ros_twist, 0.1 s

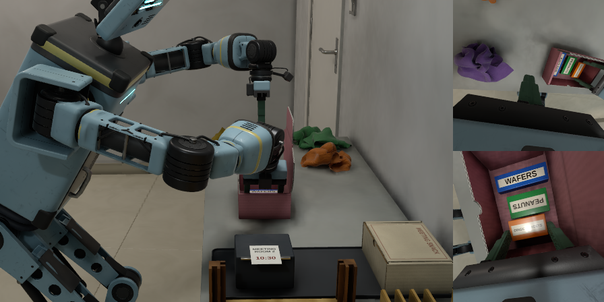R 533 -20 38, -3 37 -93, 100 6 -1, 74. L 521 257 183, 2 -18 -98, 6 -98 18, 0. Base. Camera 553 -1576 662, -7 95 -30, 100 7 0

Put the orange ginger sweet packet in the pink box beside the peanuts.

right_twist: {linear: {x: 0.002, y: -0.004, z: -0.039}, angular: {x: 0.00, y: 0.01, z: 0.04}}
right_gripper: {position: 0.089}
left_twist: {linear: {x: 0.000, y: 0.000, z: 0.000}, angular: {x: 0.00, y: 0.00, z: 0.00}}
left_gripper: {position: 0.000}
cmd_vel: {linear: {x: 0.000, y: 0.000}, angular: {z: 0.00}}
